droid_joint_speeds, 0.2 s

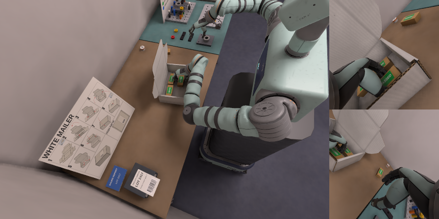R joints 12 67 -4 133 79 -91 62, 408 -305 162, 5 1 -100, 98 17 5, 51, tips 13 8 104, 17 71 105, 3 71 105. L joints 59 8 -69 89 54 -118 130, 442 -76 28, 3 1 -100, -99 -14 -3, 37, tips 13 -14 104, 18 -63 105, 3 -63 105. Torso joints 306. Base. Camera 228 515 896, 25 -38 -89, -93 -34 -12

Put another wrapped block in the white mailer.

[-0.01, 0.00, 0.01, 0.01, 0.00, 0.00, 0.00, 0.37, 0.000, 0.000, 0.000, 0.000, 0.000, 0.000, 0.000, 0.000, 0.000, 0.04, -0.01, 0.28, 0.24, 0.29, -0.49, 0.09, 0.52, 0.000, 0.000, 0.000, 0.000, 0.000, 0.000, 0.000, 0.000, 0.000, 0.000, 0.000, 0.000, 0.00]
